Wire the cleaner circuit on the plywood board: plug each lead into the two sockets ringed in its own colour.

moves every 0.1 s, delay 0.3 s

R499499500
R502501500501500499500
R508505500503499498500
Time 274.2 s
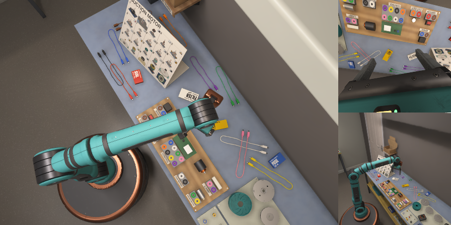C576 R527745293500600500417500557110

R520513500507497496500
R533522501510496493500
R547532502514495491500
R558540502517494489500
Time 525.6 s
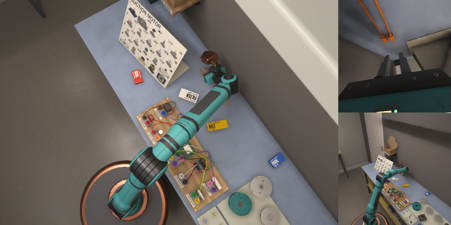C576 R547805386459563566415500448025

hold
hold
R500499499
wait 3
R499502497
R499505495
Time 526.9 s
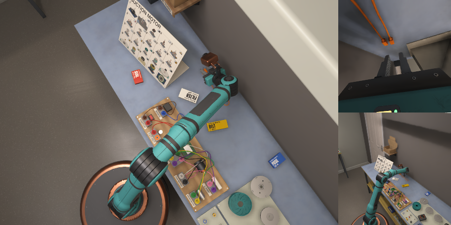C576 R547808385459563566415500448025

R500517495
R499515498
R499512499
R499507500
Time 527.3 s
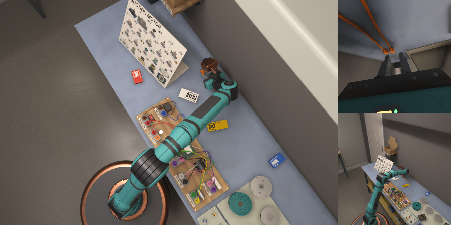C576 R548814381458563566415500447025

R499504500
hold
R500500500
R504499502
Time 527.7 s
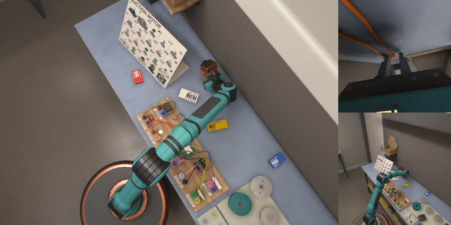C576 R548818381458563566415500447025

R508499505
R508499505
R503499503
R496498500
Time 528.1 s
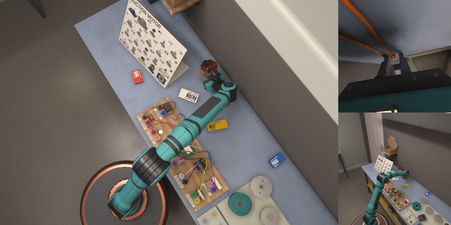C576 R549819381458563566415500447025

R490498499
R488498503
R488499508
R492500510
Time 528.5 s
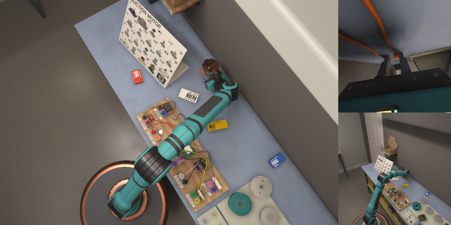C576 R550819382458563566415500447025

R495501509
hold
hold
hold
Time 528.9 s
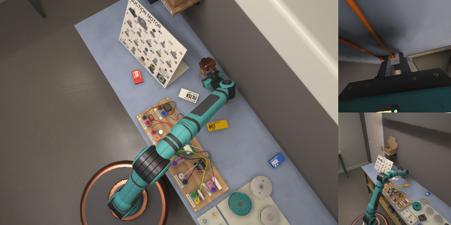C576 R546819385458563566415500447025

R498500501500500500475
hold
hold
hold
hold
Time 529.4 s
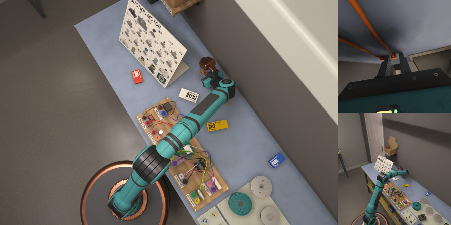C576 R546819385459563566415500447019

hold
R499492498
R501483495500499499500
R506469486498498498500
R513458474497496497500
R521452458494494496500
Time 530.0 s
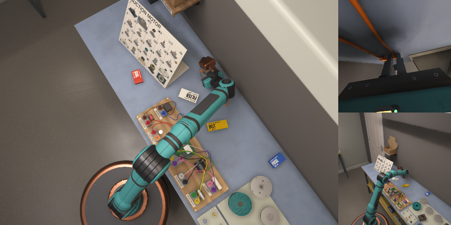C576 R546818385458563566415499447011

R529450446492493495500
R532451439490491494500
R534452436489490492500
R534451437489489491500
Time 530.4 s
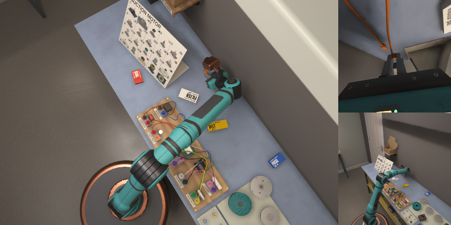C576 R551805376458567561418500443011

R533448439488488489500
R530444444486486487500
R525441449485484485500
R512444456484482482500
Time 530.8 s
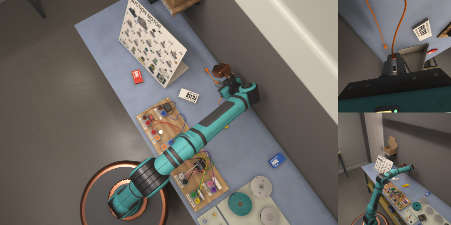C576 R563789355458577548425500434011

R498449462483480479500
R477458467483477475500
R460464471483475472500
R446467474484474470500
